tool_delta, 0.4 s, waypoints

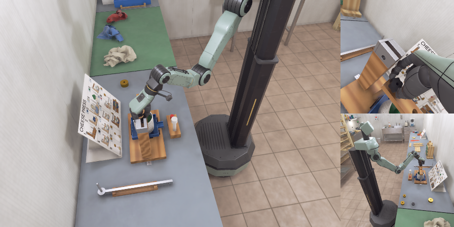R -161 910 747, -1 100 0, -88 -1 -47, 6, tips 0 38 149, 38 71 150, 8 54 83, -13 51 75. Base. Camera 1969, -2 75 66, 100 3 0

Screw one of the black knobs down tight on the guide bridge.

R500500499501501500494t514503499i490497498m500500500r500500499 B500500500
